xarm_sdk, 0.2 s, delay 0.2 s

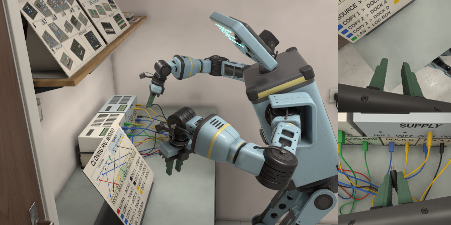R 643 -344 172, 39 3 -92, 21 -98 6, 11. L 437 406 223, 19 -22 -96, -75 -66 0, 26. Base. Camera 290 1566 900, 12 -92 -37, -99 -11 -5
right.set_servo_cartesian([642.8, -344.5, 172.4, 176.4, -22.9, 13.4])
right.set_gripper_position(83)
left.set_servo_cartesian([437.0, 405.5, 223.4, 179.8, -17.1, -48.9])
left.set_gripper_position(203)
base.move(0.0, 0.0, 0.0)

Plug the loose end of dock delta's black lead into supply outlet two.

right.set_servo_cartesian([685.6, -364.8, 134.0, 179.7, -28.6, -1.1])
right.set_gripper_position(64)
left.set_servo_cartesian([437.3, 405.2, 223.4, 179.7, -17.1, -48.9])
base.move(0.1, 0.0, 0.0)
